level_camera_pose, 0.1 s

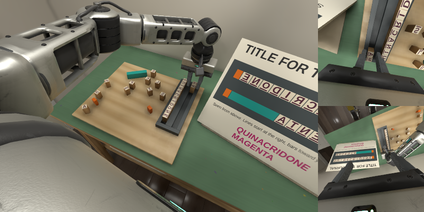R 166 32 250, 0 100 0, -85 0 52, 110. L 138 430 428, 0 100 0, -90 0 44, 28. Base. Head 32 53. Camera 495, 0 80 60, 100 0 0
R541508312500600500415500552110 L534608357500600500410500544028 B500500500 E500500

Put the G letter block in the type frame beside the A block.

L530603357500600500410500544028
